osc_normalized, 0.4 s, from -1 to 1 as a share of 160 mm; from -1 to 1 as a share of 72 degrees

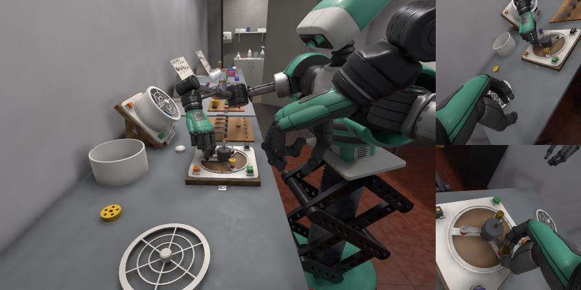R 497 16 906, -1 1 -100, -32 95 1, 19, tips 15 31 125, 24 66 126, 6 63 126, -10 40 65, -21 39 59. L 366 357 1048, 0 -1 -100, -82 58 0, 24, tips 15 -27 124, 24 -67 125, 6 -66 125, -10 -41 66, -21 -39 60. Camera 523 656 1237, -9 -90 -43, -99 11 -1

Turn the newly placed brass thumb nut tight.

[-0.003, -0.001, 0.000, -0.002, -0.001, -0.174, 1.00, 0.013, 0.113, -0.043, -0.006, -0.070, -0.020, -0.001, -0.045, -0.026, 0.000, 0.003, -0.017, 0.001, 0.002, -0.017, 0.000, 0.000, 0.000, 0.000, 0.000, 0.000, 0.49, 0.000, 0.000, 0.000, 0.000, 0.000, 0.000, 0.000, 0.000, 0.000, 0.000, 0.000, 0.000, 0.000, 0.000, 0.000]
